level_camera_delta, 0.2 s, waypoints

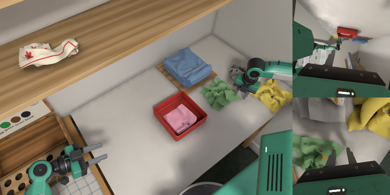R 447 908 637, -1 100 -1, 83 0 -56, 34. L -218 730 278, 82 35 46, -50 1 87, 40. Base. Camera 938, -5 81 58, 100 7 0

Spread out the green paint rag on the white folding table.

R500513501500500500500 L500500500 B500500500
